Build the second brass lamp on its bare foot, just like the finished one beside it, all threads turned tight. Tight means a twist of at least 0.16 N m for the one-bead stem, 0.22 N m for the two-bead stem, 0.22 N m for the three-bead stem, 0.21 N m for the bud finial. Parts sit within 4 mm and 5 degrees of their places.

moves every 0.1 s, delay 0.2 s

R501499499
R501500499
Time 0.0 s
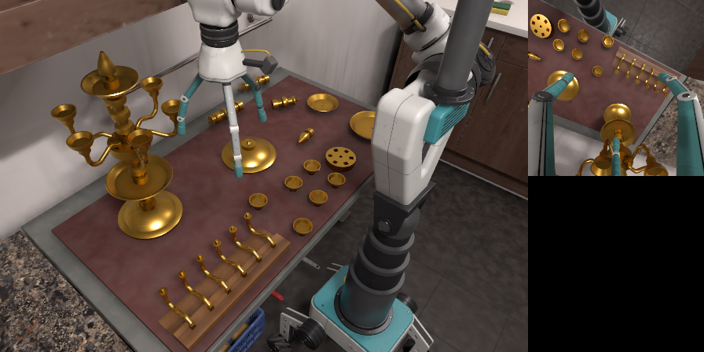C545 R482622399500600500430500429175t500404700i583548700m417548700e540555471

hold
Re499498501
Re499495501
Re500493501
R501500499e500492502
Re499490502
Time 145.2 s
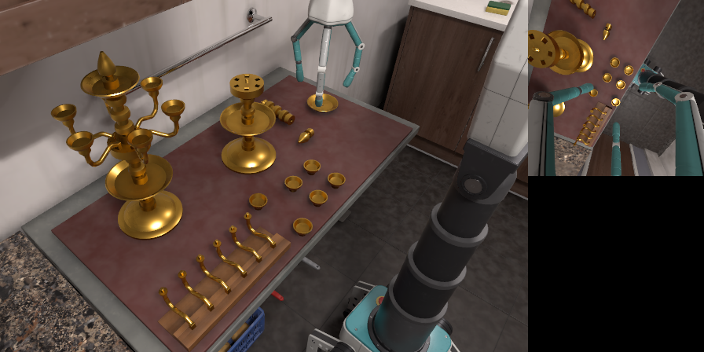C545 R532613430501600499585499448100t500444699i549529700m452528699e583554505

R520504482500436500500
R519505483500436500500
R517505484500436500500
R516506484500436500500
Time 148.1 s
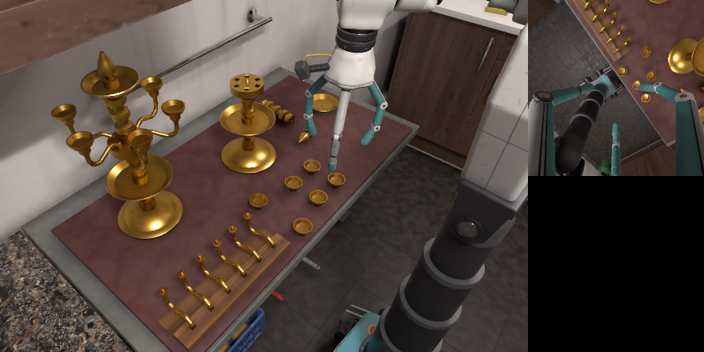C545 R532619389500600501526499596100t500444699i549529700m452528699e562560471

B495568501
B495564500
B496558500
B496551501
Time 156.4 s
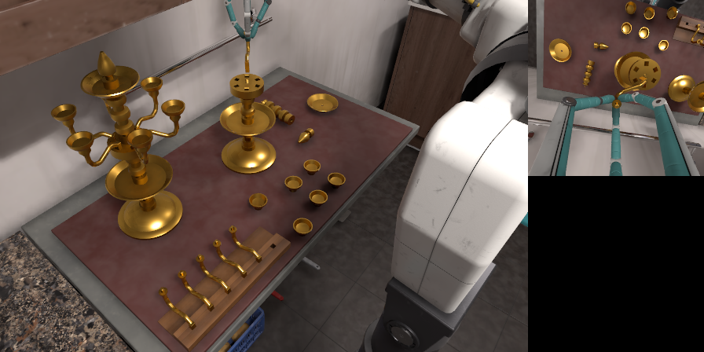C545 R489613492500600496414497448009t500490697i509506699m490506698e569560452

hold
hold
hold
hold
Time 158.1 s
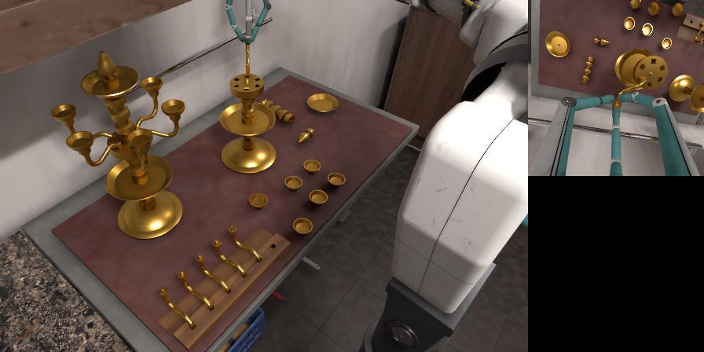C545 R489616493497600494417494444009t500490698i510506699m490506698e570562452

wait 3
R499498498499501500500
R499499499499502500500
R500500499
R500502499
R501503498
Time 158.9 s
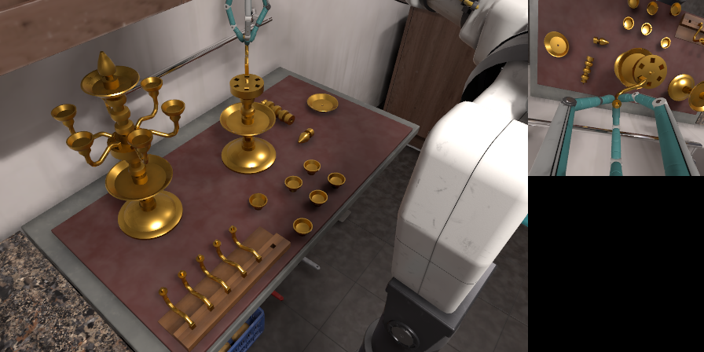C545 R489616493497600493416493446009t500490698i510506699m490506698e569562452

R501504497e501500500
R501505497i471485485m528487487
R500504496
hold
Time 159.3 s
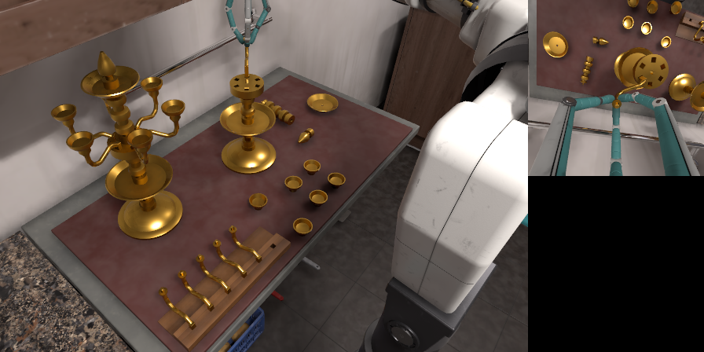C545 R489618493496600493416493446009t500490698i510506699m490506698e570562452

R500500497
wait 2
R500501498
R500504498
R500506498
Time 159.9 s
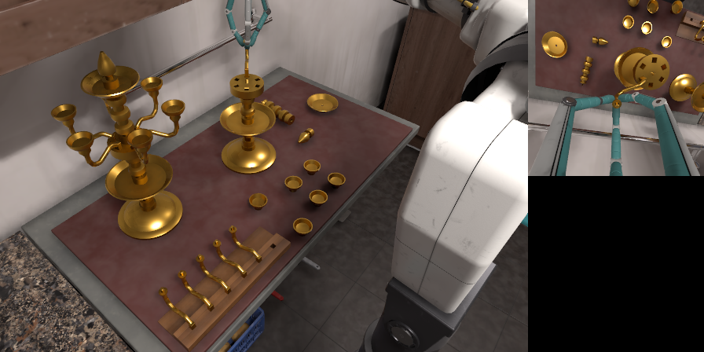C545 R489619493497600493416493446009t500490698i509506699m490506698e570562452

R500506498
R500504497
hold
hold
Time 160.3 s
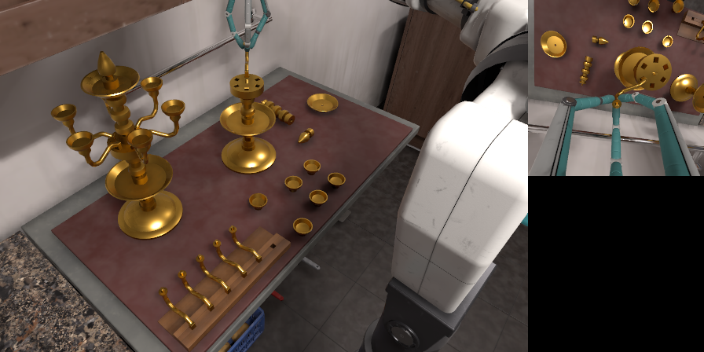C545 R489621493496600493416493446009t500490698i509506699m490506698e570563452

hold
Rt500508497i485492493m515493494
R500499498t500501500i500500501m500500501
Rt500499500i501500500m499500500
Rt500499500i501501500m499501500
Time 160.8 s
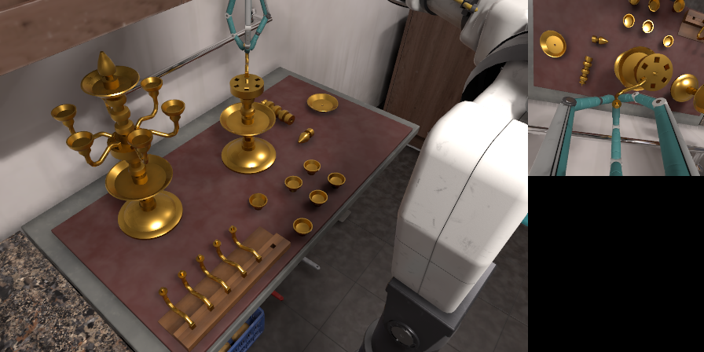C545 R489621493496600493416493446010t500489698i510506699m489506698e571563452

Rt500498499i501501499m499501499
Rt500498500i502501500m499501500
Rt500492501i507504500m494504500
Rt500492502
Ri505503500
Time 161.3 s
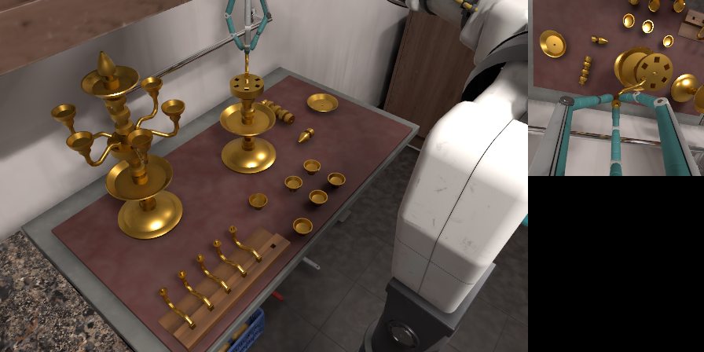C545 R489622493496600493416493446016t500486698i512507699m487507698e570564452

Rm498501501
R501492498t500499500i501500500
R501479499
R502471489500498500500
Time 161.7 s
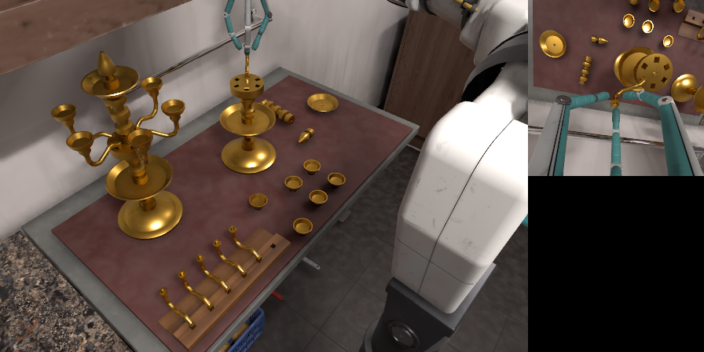C545 R489622493496600493416493446030t500479699i518511699m481511699e570563452

R504472470501494500500
R507485448501490500500
R509502432502485500500e534509505
R512517424501483500500
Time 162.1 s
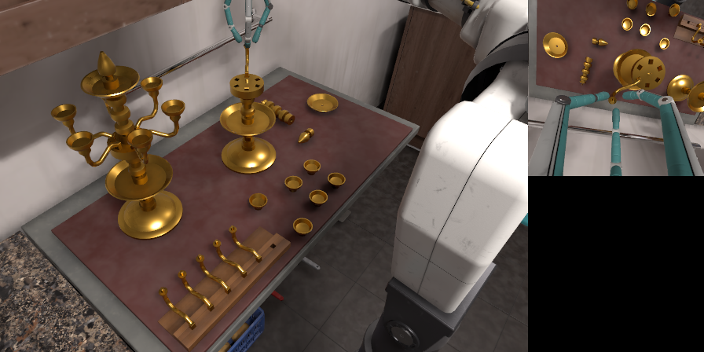C545 R489615491497600493417493444031t500478699i519511699m481511700e572561452

R512528422501482500500
R512534422500483500500
R511538423500484500500
R510540424500484500500
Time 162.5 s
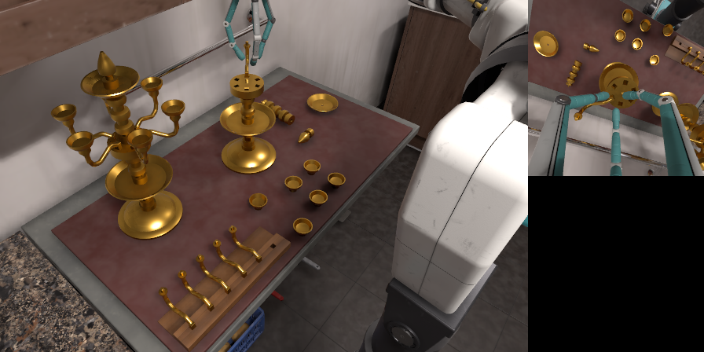C545 R492618468497600495428495430031t500478699i519511699m481511700e583565454

R508542425501484500500
R506543427501485500500e503520497
R504544427501485500500e497522496
R501545428500485500500
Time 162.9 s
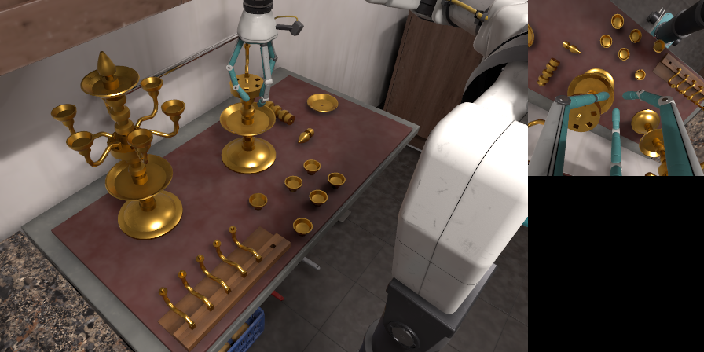C545 R496633441498600497444496417031t500478699i519511699m481511700e587574453

R497546428501485500500
R492546429501484500500
R487546429501484499500
R481544431501484499500
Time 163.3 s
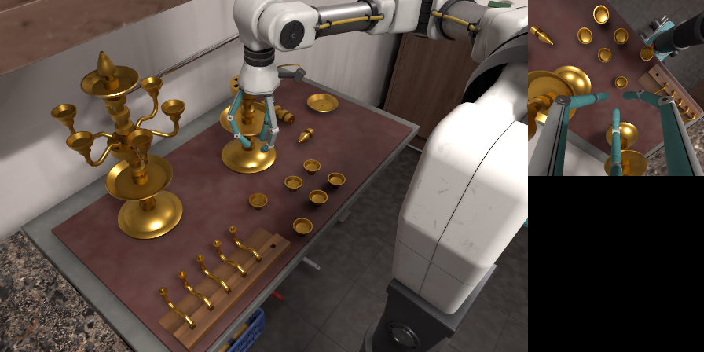C545 R497646421499600497457497410031t500478699i519511699m481511700e584580451

R474542434501485500500
R471536442501487500500
R472528453501491500500
R479518468501494500500
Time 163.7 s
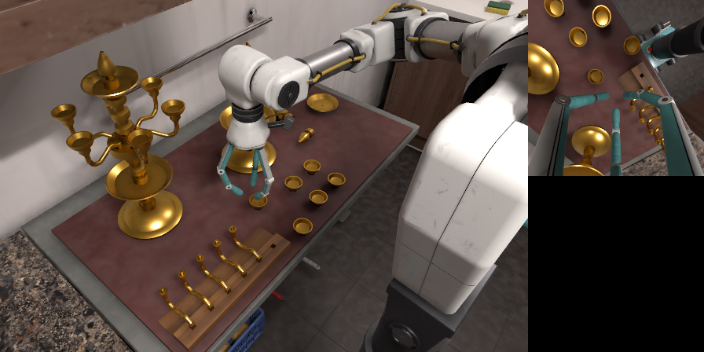C545 R490663396500600499476499403031t500478699i519511699m481511700e565594443

R488510482
R495503492500499501500
hold
hold
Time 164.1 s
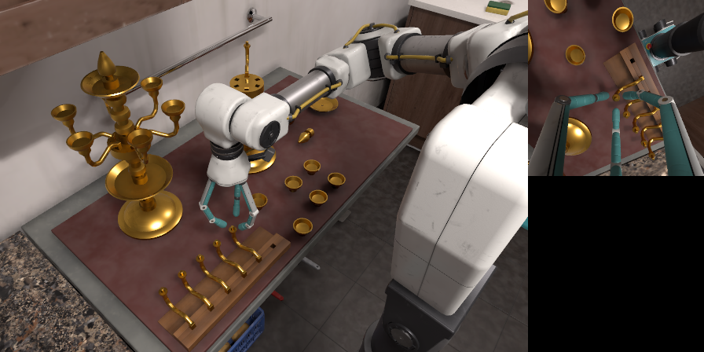C545 R483669386501600500483500401031t500478699i519511699m481511700e557597439

hold
R500499499
hold
hold
hold
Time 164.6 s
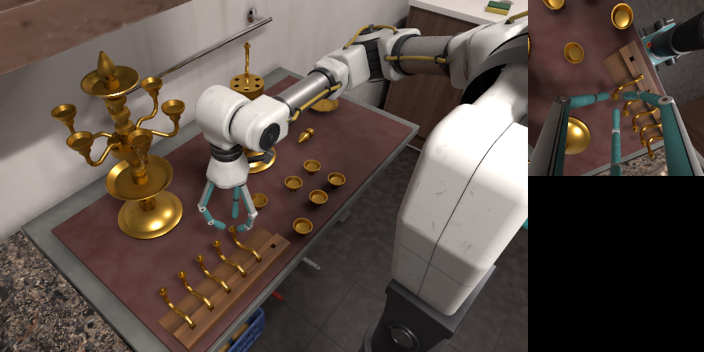C545 R483670386500600499483499402031t500478699i519511699m481511700e558598439

R500499499
R500500500
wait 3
R499507499
R499515500
R499522499
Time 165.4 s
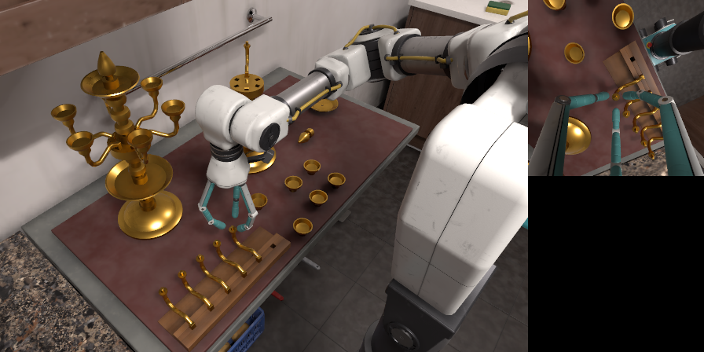C545 R483670386500600499483499402031t500478699i519511699m481511700e558598439

R500523499
R501517498
R500509499
hold
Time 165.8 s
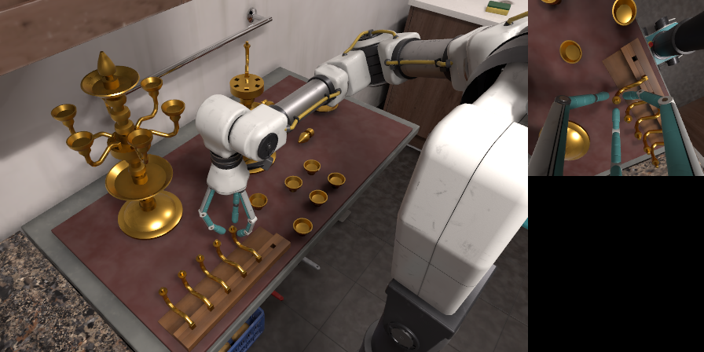C545 R483677387500600499483500402031t500478699i519511699m481511700e559601438

hold
hold
Rt500503500i498499500m503499500
Rt500508500i494496500m507496500
Rt500512500i490494500m511494500
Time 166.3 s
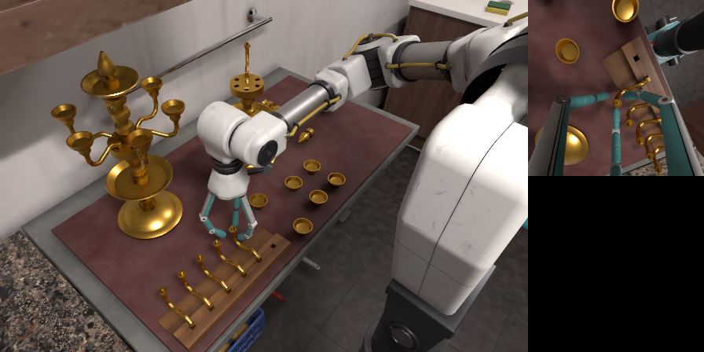C545 R483678387500600499483499402030t500479699i519511699m481511700e559601438

Rt500510500i491495500
Rt500506498i493496498m508495497
Rt500511495i484491493m516491492
Rt500518492i476486488m524486488
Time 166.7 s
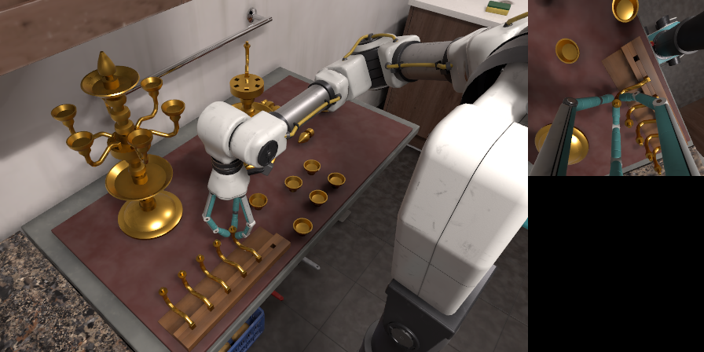C545 R483678387500600499483499402012t500489700i512507700m490506700e559601438

Rt500517493
R500497499
R500485499i476488489
R503472502500503500500t500515494
